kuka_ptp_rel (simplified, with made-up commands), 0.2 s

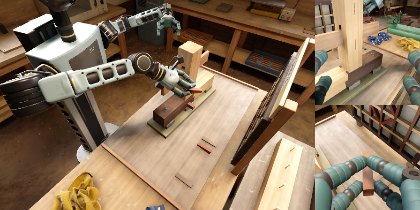R joints 128 32 -114 98 -91 37 -50, 608 -20 356, 68 45 -58, 55 -83 1, 0, tips 19 -7 130, 19 6 130, -19 14 132, -19 -12 132. L joints 136 115 -115 101 -26 82 -156, 378 387 350, 40 -91 -13, -91 -41 3, 95, tips 19 56 131, 19 -55 131, -19 -55 131, -19 55 131. Torso joints 666. Base. Camera 688 -521 807, -26 61 -75, 92 38 0

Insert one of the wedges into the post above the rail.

R: PTP_REL {A1 -1.51, A2 1.69, A3 5.05, A4 1.48, A5 6.76, A6 0.25, A7 -9.91}
L: GRIP(95.6)
